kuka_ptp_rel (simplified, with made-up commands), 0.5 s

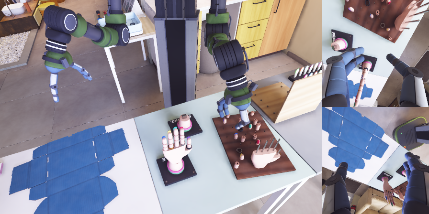R joints 3 14 115 -11 -91 -167, 565 -269 353, 0 0 -100, -94 35 0, 126, tips 0 -75 146, 12 74 147, -12 74 147. L joints 7 7 106 -21 -81 -148, 537 317 244, -3 -2 -100, 75 66 -4, 51, tips 0 35 145, 12 -33 147, -12 -33 147. Torso joints 800. Base. Camera 1031 237 792, -67 -24 -71, -24 97 -10

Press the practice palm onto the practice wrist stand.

L: PTP_REL {A1 12.78, A2 4.54, A3 -14.74, A4 9.94, A5 13.26, A6 -14.03}
L: GRIP(51.3)
